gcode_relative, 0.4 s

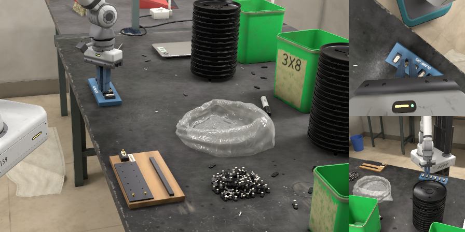R 277 334 805, 0 0 -100, -97 23 0, 9. Camera 919 -1003 1385, -27 87 -42, 95 31 3

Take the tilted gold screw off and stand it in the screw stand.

G91 G1 X2.0 Y-0.7 Z-0.7 A0.1 B0.1 C14.6 S9.6
